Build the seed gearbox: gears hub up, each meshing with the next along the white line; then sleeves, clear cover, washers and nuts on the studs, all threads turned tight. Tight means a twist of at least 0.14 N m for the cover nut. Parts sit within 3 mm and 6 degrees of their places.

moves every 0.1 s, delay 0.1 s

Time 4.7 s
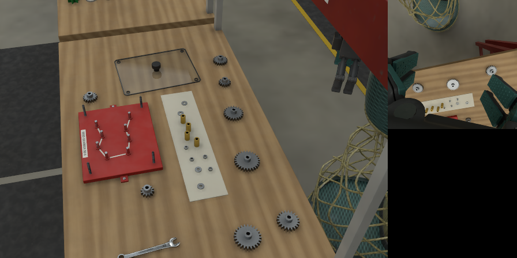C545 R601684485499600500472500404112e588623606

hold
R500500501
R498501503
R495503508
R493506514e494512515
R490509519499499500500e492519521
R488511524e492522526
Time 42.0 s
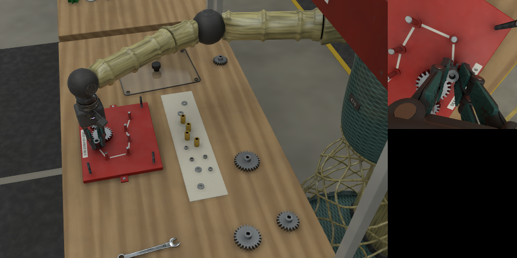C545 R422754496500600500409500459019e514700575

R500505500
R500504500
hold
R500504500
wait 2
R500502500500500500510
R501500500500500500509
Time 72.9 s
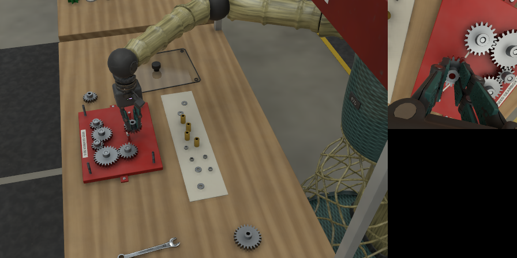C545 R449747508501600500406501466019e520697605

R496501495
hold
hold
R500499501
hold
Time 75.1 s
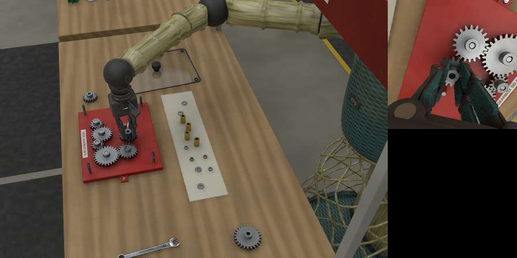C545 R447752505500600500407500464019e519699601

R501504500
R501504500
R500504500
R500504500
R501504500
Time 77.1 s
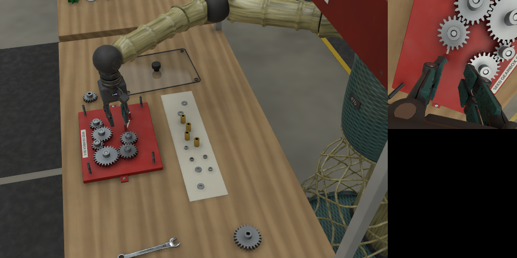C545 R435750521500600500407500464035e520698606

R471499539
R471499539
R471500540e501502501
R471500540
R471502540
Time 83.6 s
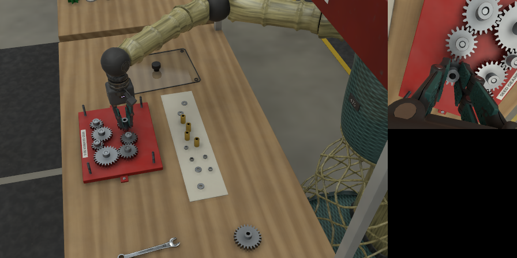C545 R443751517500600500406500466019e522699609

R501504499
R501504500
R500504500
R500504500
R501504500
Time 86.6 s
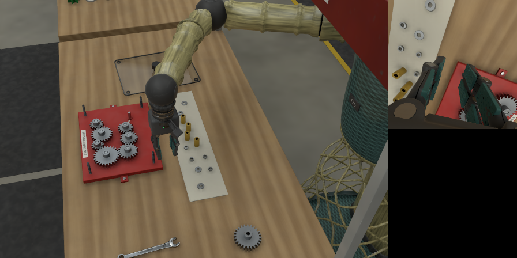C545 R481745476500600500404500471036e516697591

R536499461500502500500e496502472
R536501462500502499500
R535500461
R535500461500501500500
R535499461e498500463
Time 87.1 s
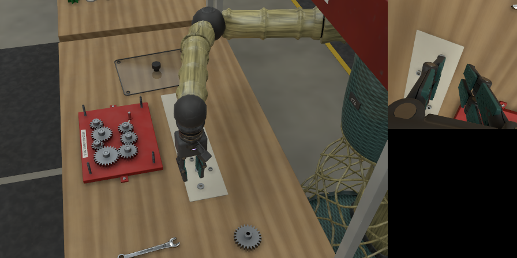C545 R501745454500600500404500473036e514698574

R536499461500501500500e500505463
R536500462500502499500e501504463
R536499461e502500461
R536501461499501500500
R535501461499501500500
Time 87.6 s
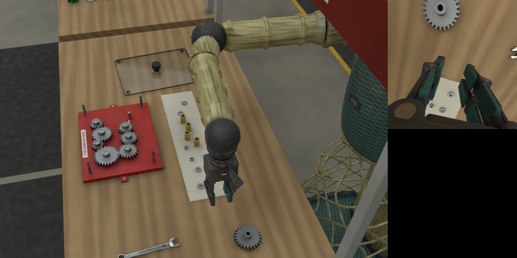C545 R520745433500600501403501476036e514699553

R534507464500501500500
R529516469500501500500e507511466
R522522476
R513521487499501500500
R505515495
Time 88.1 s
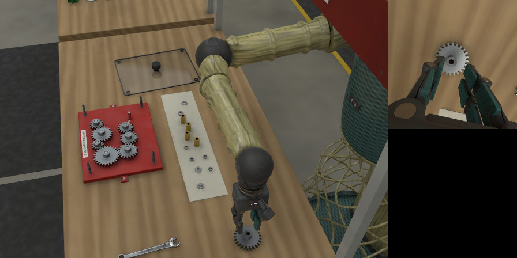C545 R537752415500600501403500477036e517702533

R501508500
hold
R500500500
hold
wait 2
R499500501
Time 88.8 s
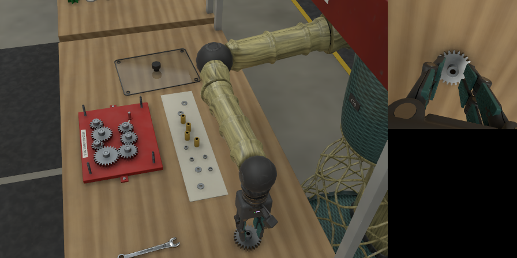C545 R538756413500600500402500478036e518704533

hold
hold
hold
R500505500
R500511500
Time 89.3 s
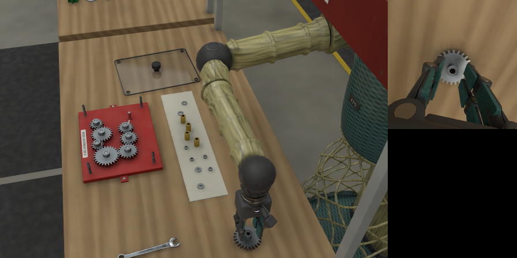C545 R538756414500600500402500478036e518704533

R500513500
R500511500
hold
R500502500
R500500500500500500478
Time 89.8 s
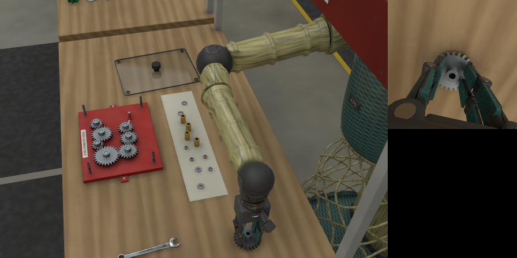C545 R538761414500600500402500478036e518706533

hold
hold
hold
hold
R501500500500500500493
R501500500500500500504
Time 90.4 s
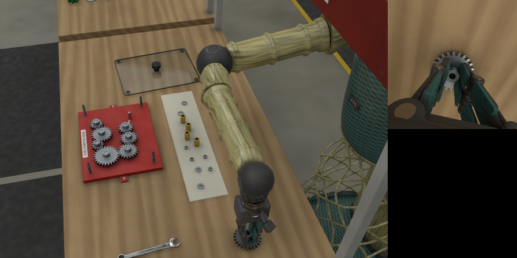C545 R538761414500600500402500478018e518707533

hold
hold
R500500500
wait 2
R500494500
R500486501
R497472504e498488503
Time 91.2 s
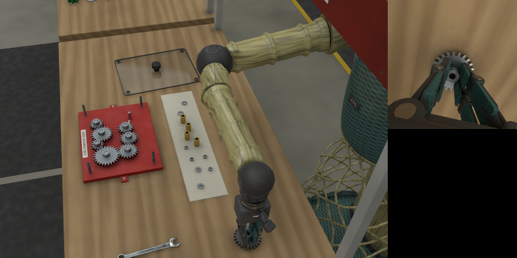C545 R538761414500600500402500478018e518706533

R494461508e497483506
R486460518
R478468529500499500500
R471480537
R468491541500499500500e494498541
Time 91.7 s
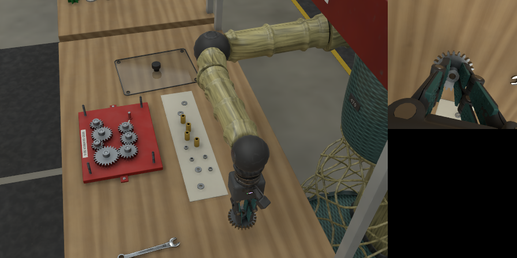C545 R532744422500600499403500478018e515697541

R467497541501498500500
R467499541
R467497541500499500500
R468499542500498500500e501502542
R468499542e502502539
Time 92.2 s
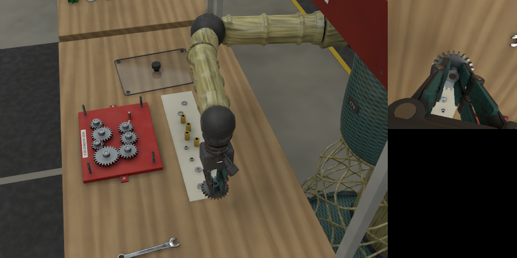C545 R514741444500600500403500475018e513696565

R468500541500499500500e504500539
R468500541e504501537
R467498542500499501500e505497535
R468500542501498500500e506499534
R467496541e507496533
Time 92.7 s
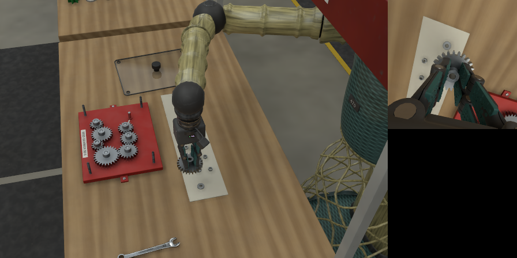C545 R496742468500600499404500473018e515698586

R468499541500499500500e508501532
R467499541500499501500
R468500541
R468499541500498500500
R468498541e508501523
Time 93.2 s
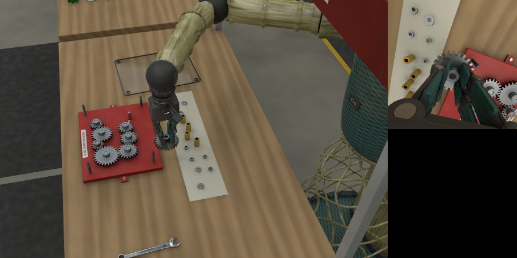C545 R477742491500600499404500471018e520696604

R468498541501499500500
R468499541501499501500
R467498541500499501500
R468499541500499501500e508501518
R469500540500498500500
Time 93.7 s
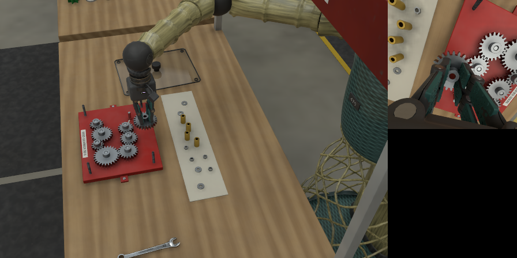C545 R461742512500600500405500468018e524695615

R471506537
R476510530
R486512518
R494511508
R499506501
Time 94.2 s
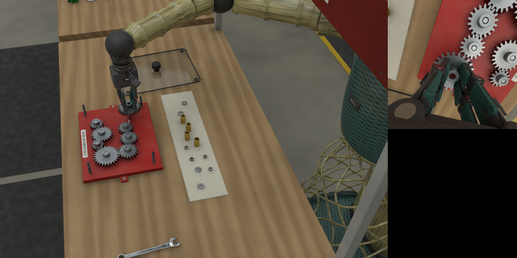C545 R445746532501600499406501466018e527697621

R501501499
hold
hold
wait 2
R501497499
R501497498
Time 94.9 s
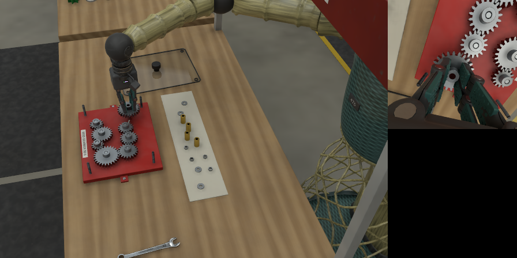C545 R445748533500600500406500466018e527697621

hold
hold
hold
R501499500
R501501500
R501502499500501500500
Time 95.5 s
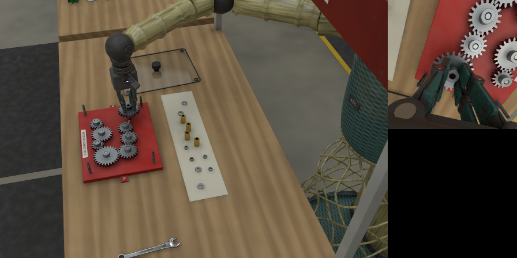C545 R445748532500600500406500466018e527697621

R500503499
R500503499
R501503499
R501503500e501506501
R501503500
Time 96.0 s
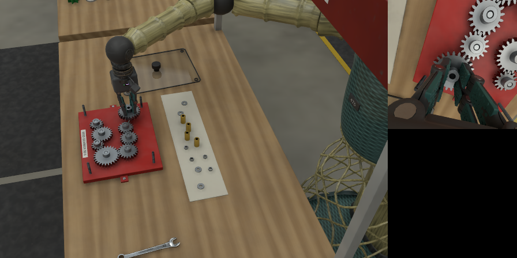C545 R445751532501600500406500467018e527698621

R501504500
R501504499
R501504499
R501503500
R501503500
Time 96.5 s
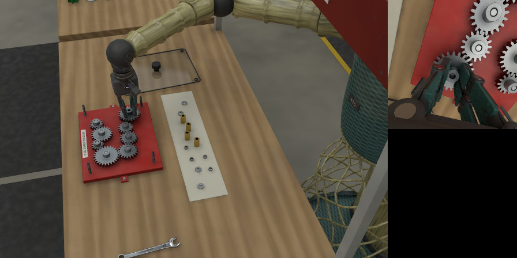C545 R445754532500600500406500467018e527701621

R501503500
R501503500
R501503500
R501502500
hold
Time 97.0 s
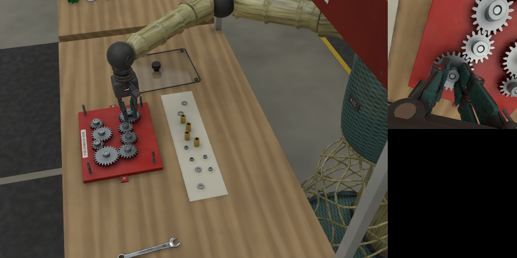C545 R445756532500600500406500467018e527701621

hold
R501501500500500500510
R501500500
R500499500
R500497500
R501494499
